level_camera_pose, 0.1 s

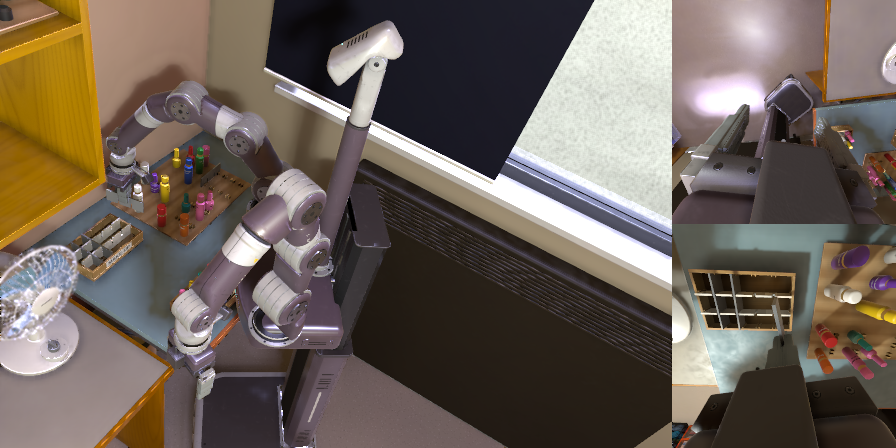R -391 1237 1248, -2 100 3, 25 -3 97, 3. L -80 1071 594, -1 100 -1, -68 0 73, 94. Base. Camera 1426, 15 69 71, 98 -21 0
R402809562498600503525497597003 L480768399499600499432500573094 B500500500

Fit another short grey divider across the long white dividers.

R392815553494600503540499592000 L480768398
